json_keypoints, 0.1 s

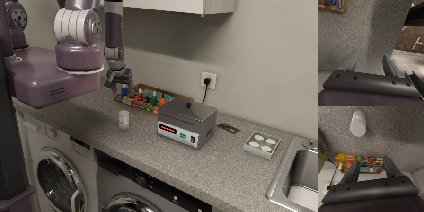R 405 -38 163, 44 19 -88, -42 91 -1, 68. L 402 294 255, -1 0 -100, -100 1 1, 70. Base. Camera -423 -793 579, 76 51 -40, 57 -82 5
{"right": {"points": [352.2, -60.9, 268.8, 423.3, -77.8, 163.9, 386.1, 2.2, 162.9]}, "left": {"points": [402.9, 294.1, 374.9, 357.1, 294.2, 255.1, 447.5, 293.6, 254.6]}, "base": [0.0, 0.0, 0.000]}

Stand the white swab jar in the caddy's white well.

{"right": {"points": [333.1, -79.7, 265.1, 400.9, -100.3, 158.7, 366.6, -19.0, 157.6]}, "left": {"points": [403.1, 294.1, 374.9, 357.3, 294.2, 255.1, 447.7, 293.6, 254.6]}, "base": [0.0, -0.1, 0.000]}
